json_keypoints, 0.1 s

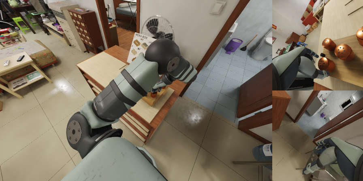R 345 -461 287, 1 0 -100, 100 -4 1, 81, tips 13 -10 103, 18 89 104, 3 90 105, -11 90 102. L 465 214 135, 0 0 -100, 70 -72 1, 35, tips 13 -6 105, 12 -72 105, 5 -36 62, -8 -34 55. Base. Head 43 52. Camera 109 49 617, 45 42 -79, 68 -73 0
{"right": {"points": [344.2, -460.5, 407.1, 294.7, -458.9, 286.8, 395.2, -463.1, 287.4], "thumb": [12.5, -10.4, 103.3], "index": [17.7, 89.0, 104.3], "middle": [3.3, 89.6, 105.3], "ring": [-10.5, 89.9, 102.2]}, "left": {"points": [464.9, 215.0, 255.4, 484.6, 194.6, 135.6, 446.0, 234.3, 135.3], "thumb": [12.7, -6.2, 104.6], "index": [12.4, -72.0, 105.2], "middle": [5.3, -36.3, 61.9], "ring": [-8.0, -33.7, 54.9]}, "base": [0.0, 0.0, 0.000], "head": [0.747, 0.906]}

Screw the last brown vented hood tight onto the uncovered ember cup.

{"right": {"points": [344.4, -460.4, 407.1, 294.9, -458.7, 286.8, 395.4, -462.9, 287.4]}, "left": {"points": [465.5, 215.6, 252.0, 483.8, 196.6, 132.2, 448.0, 233.4, 131.9], "thumb": [12.7, -9.2, 104.6], "index": [12.4, -68.0, 105.2], "middle": [5.4, -36.4, 61.8], "ring": [-8.0, -33.8, 54.9]}, "base": [0.0, -0.1, 0.000]}
